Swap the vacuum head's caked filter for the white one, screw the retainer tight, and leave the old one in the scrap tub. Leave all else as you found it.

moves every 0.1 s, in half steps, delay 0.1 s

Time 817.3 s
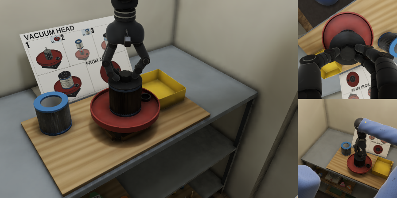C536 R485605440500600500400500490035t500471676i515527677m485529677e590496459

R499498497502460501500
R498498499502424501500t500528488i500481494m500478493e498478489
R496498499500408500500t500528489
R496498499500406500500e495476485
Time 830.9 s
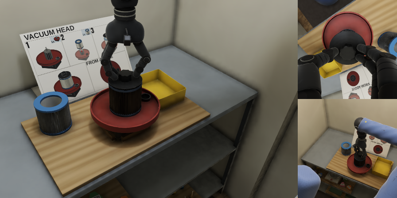C536 R485604440500600500400500491047t500464676i515535678m485535678e590496459

Rt500503500i500498500m500497500e500478489
Rt500512497i500491498m500490498
R500500496500498500500t500499500i500495500m500495500
Rm500499500
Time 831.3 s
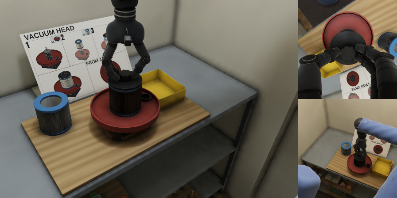C536 R485605440500600500400500490036t500470676i515529677m485529678e590493458

R499498497500492500500t500505499i500498500m500496499
R501500498500460500500t500519494i500490497m500488496
R501500498500424500500t500529489i500482493m500480493e498480489
R499500497500408500500t500529488i500480492m500478492
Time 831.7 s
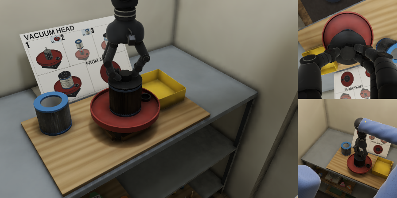C536 R485605440500600500405500469033t500471676i515527678m485528678e590493457

R497500497500406500500t500528488i500479492m500477492e495476485
R497500497500408500500t500529488i500480493
R497500497499408502500e497474484
R497500497499406502500
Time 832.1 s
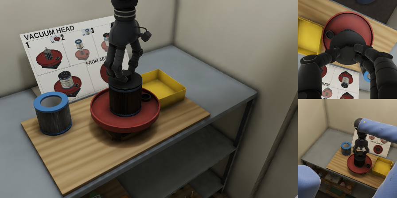C536 R485605441500600500449500414032t500472676i515526677m485527677e589487454

R497500497500404500500
R497500497500404500500e491472479
R496500494500404500500
R498500495499402502500e493472478
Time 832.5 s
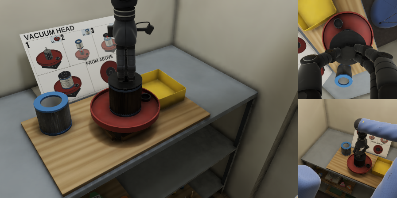C536 R485605441500600500521500402032t500472676i515526677m485527677e588481450

R498500495497402501500
R498500493500402500500
R498500493500402500500e489470472
R498500493500404500500
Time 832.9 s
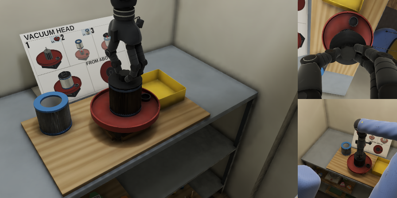C536 R485604441500600500583500444032t500472676i515526677m485527677e586474445

R499500491500404500500e489470472
R501500492498404499500e488470470
R501500492498402499500e488472470
R501500492500402500500e488472468
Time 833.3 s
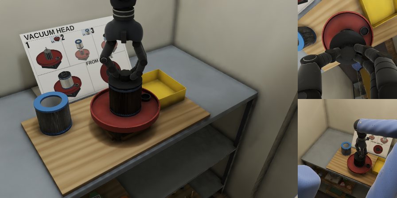C536 R484604440500600500599500515032t500472675i515526677m485527677e584467438

R501500492500402500500e486472467
R503500492498402499500e485472465
R502502494498400499500e485472465
R504502495500398500500
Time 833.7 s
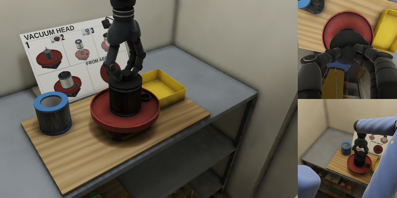C536 R484604440500600500560500580032t500472675i515526677m485527677e581461430

R504502495500398500500
R504502495498398499500e483474460
R504502495498400499500
R503502497500426500500
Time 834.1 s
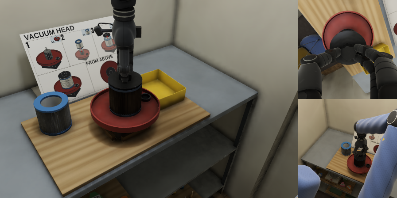C536 R485604440500600500486500599032t500473675i515526677m485527677e577454421

R503502497500468500500
hold
R503502497498500499500
hold
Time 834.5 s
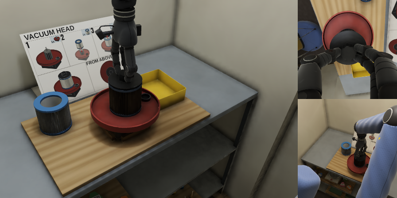C536 R485604439500600500462500593032t500473675i515527677m485528677e576452418

Rt500526490m500478493
R501502496500502500500t500513496i500490497m500489497
Rt500499500i500500501m500500501e504508512
Rt500498500i500502500m500501500e507512522
R501502498500504500500t500497500i500502500m500502500e508514524
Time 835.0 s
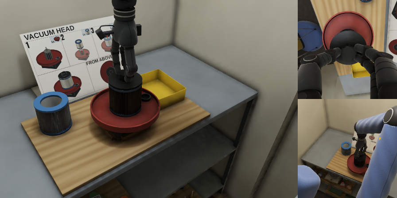C536 R485604439500600500462500593033t500472676i515528677m485529678e576452418

R501502498500530500500t500497500i500503500m500503500e515528542
R501502496501572498500t500495500i500505500m500504500
R499500497501596498500i500505500m500505499
R497500497500600500500t500497501m500503500
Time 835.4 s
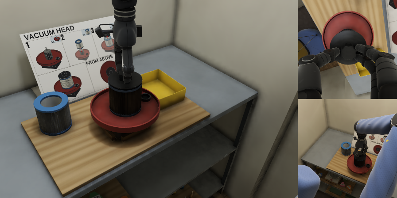C536 R485604440500600500488500599041t500468676i515531678m485532678e580457426

R497500497500600500500
R499502497500600500500
R497500497501598498500e506530530
R496500499501596498500
